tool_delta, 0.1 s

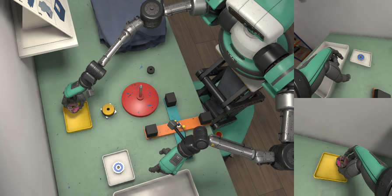R -246 1301 560, 2 95 -31, -100 1 -4, 20, tips 15 28 123, 14 80 124, 6 45 62, -10 43 56, -22 42 51. L 93 1216 307, -36 91 22, 53 0 85, 40, tips 15 -9 125, 15 -85 126, 6 -43 74, -10 -40 66, -22 -39 60. Camera 1369, 4 91 42, 100 -5 0

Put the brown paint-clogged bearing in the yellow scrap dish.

R506501519500500500485t506542478i512439469m500499501r500500500l500500500 L500500500500500500501t500500500m500500500r500500499l500500500
